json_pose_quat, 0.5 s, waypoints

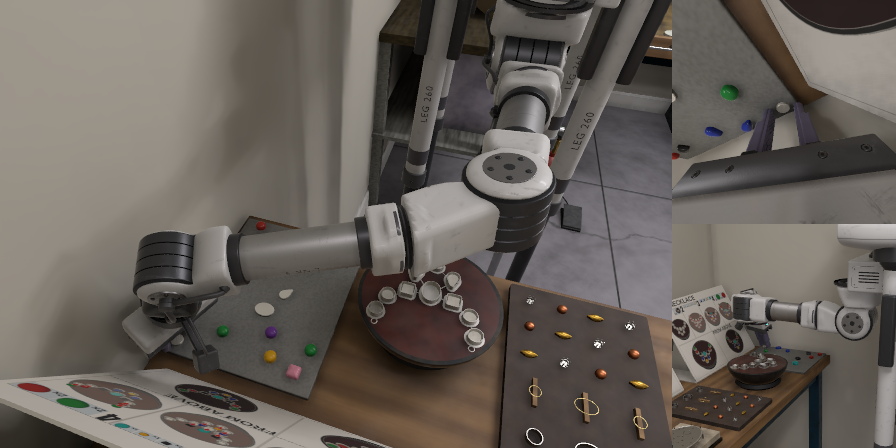R 749 -400 25, -11 -33 -94, 94 -33 0, 28. Camera 994 -75 590, -67 -22 -71, -32 95 1
{"arm": {"position": [0.749, -0.400, 0.025], "rotation": [0.102, 0.804, 0.568, -0.142], "gripper": 0.028}}

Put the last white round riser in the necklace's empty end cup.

{"arm": {"position": [0.750, -0.400, 0.024], "rotation": [0.101, 0.806, 0.565, -0.143], "gripper": 0.014}}
